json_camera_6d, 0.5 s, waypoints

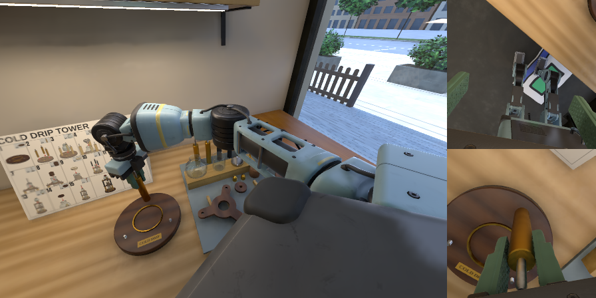R -292 112 549, 0 79 61, 27 -59 76, 25. L -278 158 45, 0 79 62, 64 -47 60, 110. Base. Head -50 38. Camera 556, 0 -79 -62
{"right": {"position": [-0.292, 0.112, 0.549], "rotation": [-0.963, -0.168, 0.212, 0.271, -0.590, 0.761], "gripper": 0.025}, "left": {"position": [-0.278, 0.158, 0.045], "rotation": [-0.767, -0.393, 0.507, 0.642, -0.474, 0.603], "gripper": 0.110}, "base": [0.000, 0.000, 0.000], "head": [-0.874, 0.663]}

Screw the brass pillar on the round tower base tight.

{"right": {"position": [-0.292, 0.113, 0.550], "rotation": [-0.484, -0.536, 0.692, 0.875, -0.300, 0.379], "gripper": 0.017}, "left": {"position": [-0.278, 0.158, 0.045], "rotation": [-0.767, -0.393, 0.507, 0.642, -0.474, 0.603], "gripper": 0.110}, "base": [0.000, 0.000, 0.000], "head": [-0.874, 0.661]}
